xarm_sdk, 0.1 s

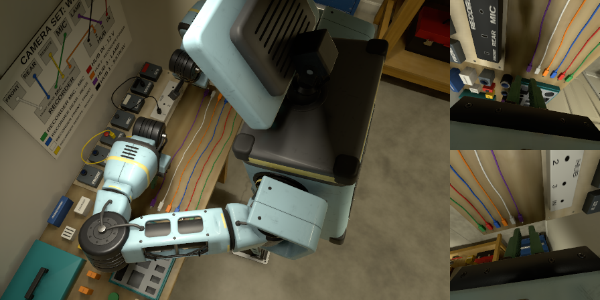R 390 -178 102, 0 -36 -93, 100 -3 1, 17. L 388 201 98, 0 36 -93, -100 -4 -1, 17. Base. Camera 74 460 1113, 13 -40 -91, -93 -36 3
right.set_servo_cartesian([389.7, -177.9, 102.3, 179.2, 21.2, 88.0])
right.set_gripper_position(131)
left.set_servo_cartesian([387.8, 201.3, 98.0, -179.3, 21.0, -87.5])
left.set_gripper_position(131)
base.move(0.0, 0.0, 0.0)

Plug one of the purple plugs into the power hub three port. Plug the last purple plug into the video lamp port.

right.set_servo_cartesian([377.6, -193.0, 82.0, 179.7, 25.6, 88.7])
left.set_servo_cartesian([376.7, 210.6, 80.6, -180.1, 25.9, -88.3])
base.move(-0.2, 0.1, 0.0)
